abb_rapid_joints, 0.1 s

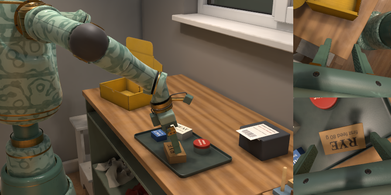R joints 99 86 -129 108 77 -54 69, 376 -492 60, 25 -8 -96, -33 -94 -1, 108. L joints 53 71 -59 117 113 -80 -16, 401 265 160, 8 -42 -91, -98 -19 0, 43. Torso joints 382. Base. Camera -186 -1369 605, 44 83 -35, 88 -48 -3
T_ROB_R: MoveAbsJ [98.8,86.0,-129.4,108.2,77.0,-53.5,69.0], vmax, fine, tool0;
T_ROB_R: g_MoveTo 107.6;
T_ROB_L: MoveAbsJ [53.2,70.9,-59.3,117.5,112.6,-79.9,-16.4], vmax, fine, tool0;
T_ROB_L: g_MoveTo 42.7;
Set_torso [382.2];
Set_base [0.0,0.0,0.0];

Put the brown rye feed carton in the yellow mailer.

T_ROB_R: MoveAbsJ [89.1,82.6,-124.2,104.3,73.7,-48.4,70.1], vmax, fine, tool0;
T_ROB_L: MoveAbsJ [53.2,70.8,-59.3,117.4,112.7,-79.9,-16.5], vmax, fine, tool0;
Set_base [0.1,-0.2,0.0];
